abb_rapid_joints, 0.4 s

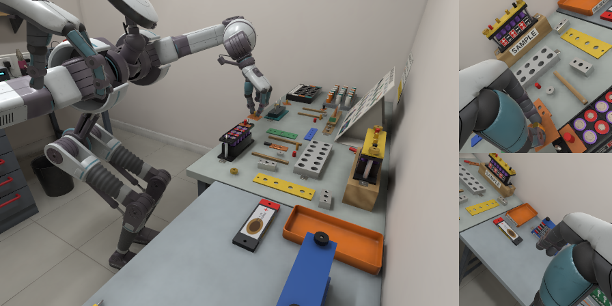R joints 147 111 -54 126 -72 102 -162, 341 -542 1161, 1 0 -100, 100 1 1, 119, tips 21 -14 152, 30 130 154, 6 130 155. L joints 144 42 -98 126 72 -69 61, 647 14 938, -2 6 -100, -89 46 4, 0, tips 21 -44 153, 24 -71 155, 9 -55 79. Torso joints 270. Base. Camera 733 -971 1296, -16 86 -49, 98 20 2
T_ROB_R: MoveAbsJ [146.8,111.5,-53.9,126.0,-72.5,102.2,-162.0], vmax, fine, tool0;
T_ROB_R: g_MoveTo 119.0;
T_ROB_R: Set_thumb [21.3,-13.6,151.9];
T_ROB_R: Set_index [29.9,129.6,153.6];
T_ROB_R: Set_middle [5.7,130.3,154.5];
T_ROB_L: MoveAbsJ [144.4,42.1,-97.6,125.6,72.1,-69.2,61.1], vmax, fine, tool0;
T_ROB_L: g_MoveTo 0.0;
T_ROB_L: Set_thumb [21.0,-44.5,152.7];
T_ROB_L: Set_index [24.2,-71.0,154.8];
T_ROB_L: Set_middle [8.8,-55.4,78.7];
Set_torso [270.0];
Set_base [0.0,0.0,0.0];

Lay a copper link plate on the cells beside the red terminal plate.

T_ROB_R: MoveAbsJ [146.9,111.4,-53.7,126.0,-72.4,102.3,-161.9], vmax, fine, tool0;
T_ROB_R: Set_thumb [21.2,-13.5,151.9];
T_ROB_R: Set_index [30.0,129.5,153.6];
T_ROB_L: MoveAbsJ [143.7,35.9,-96.8,129.1,70.2,-72.9,70.4], vmax, fine, tool0;
T_ROB_L: g_MoveTo 0.3;
T_ROB_L: Set_thumb [22.4,-56.6,149.1];
T_ROB_L: Set_index [26.2,-58.3,150.6];
T_ROB_L: Set_middle [8.8,-55.5,78.7];
Set_torso [269.1];
Set_base [0.0,0.1,0.0];
